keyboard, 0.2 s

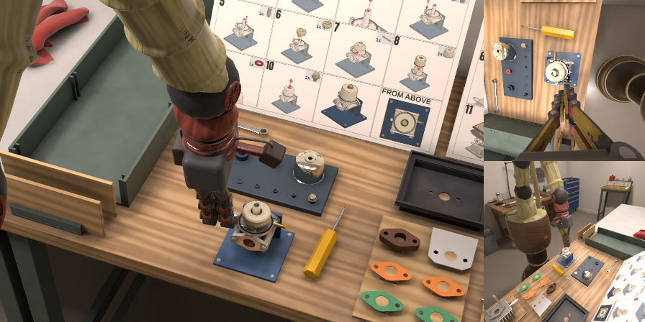R -16 860 738, 6 99 15, -20 16 -97, 0. Base. Camera 947, 1 71 70, 100 -2 0

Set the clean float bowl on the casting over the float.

> d3 f2 s1
